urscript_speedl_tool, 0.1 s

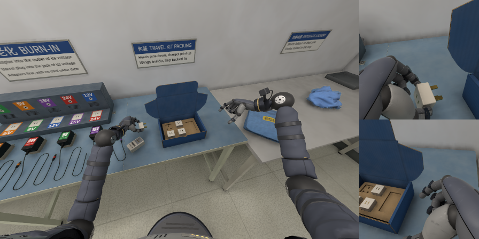R 231 419 436, -64 74 -18, -26 0 96, 50, tips 15 2 125, 15 92 126, 7 43 74, -10 41 66, -21 39 60. L -226 517 449, 48 79 38, 37 22 -90, 22, tips 15 -20 124, 15 -69 125, 6 -44 67, -10 -40 60, -21 -40 54. Head 1 46. Camera 588, 0 72 70, 100 0 0

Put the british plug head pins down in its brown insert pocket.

speedl(in_tool([0.000, 0.000, 0.000, 0.00, 0.00, 0.00]), a=5) # right
rq_move(122) # right
set_thumb([0.000, 0.000, 0.000]) # right
set_index([0.000, 0.000, 0.000]) # right
set_middle([0.000, 0.000, 0.000]) # right
set_ring([0.000, 0.000, 0.000]) # right
set_little([0.000, 0.000, 0.000]) # right
speedl(in_tool([0.070, 0.032, -0.048, 0.08, -0.33, 0.66]), a=5) # left
rq_move(238) # left
set_thumb([0.000, 0.000, 0.000]) # left
set_index([0.000, 0.000, 0.000]) # left
set_middle([0.000, 0.000, -0.019]) # left
set_ring([0.001, -0.009, -0.017]) # left
set_little([-0.003, -0.013, -0.020]) # left
set_head([0.00, 0.00])
